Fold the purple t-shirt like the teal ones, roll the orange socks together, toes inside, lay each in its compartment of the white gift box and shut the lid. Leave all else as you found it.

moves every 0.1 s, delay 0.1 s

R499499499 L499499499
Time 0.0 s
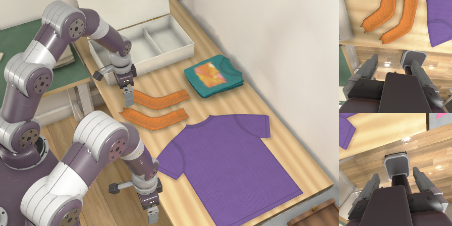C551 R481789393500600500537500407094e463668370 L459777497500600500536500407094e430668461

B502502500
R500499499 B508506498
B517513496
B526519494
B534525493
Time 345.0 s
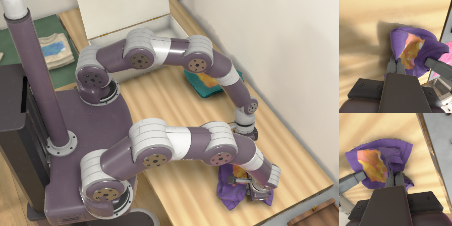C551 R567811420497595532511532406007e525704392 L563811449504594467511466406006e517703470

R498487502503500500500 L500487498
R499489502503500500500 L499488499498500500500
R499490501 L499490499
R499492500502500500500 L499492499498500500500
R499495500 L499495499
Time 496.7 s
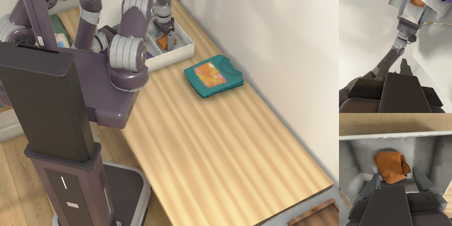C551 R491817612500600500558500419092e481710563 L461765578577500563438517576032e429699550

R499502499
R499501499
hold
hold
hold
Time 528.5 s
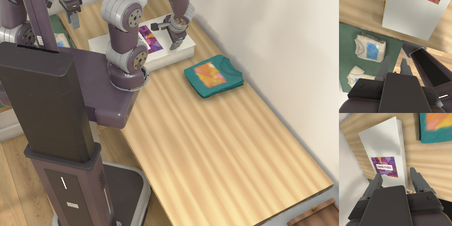C551 R497774569477587544540550423079e489664516 L405762574500600500553500415032e388646540

hold
hold
hold
hold
hold
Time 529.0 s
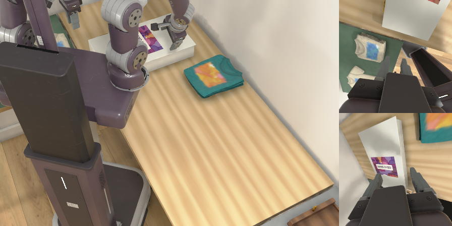C551 R497774569477587545540550423079e489664516 L405762574500600500553500415032e388646540

hold
hold
hold
hold
hold
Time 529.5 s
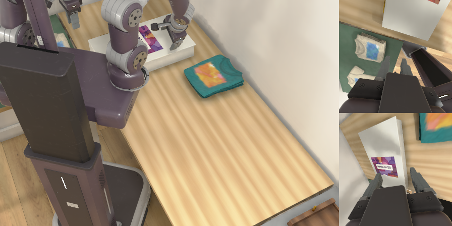C551 R497774569477587545540550423079e489664516 L405762574500600500553500415032e388646540

done
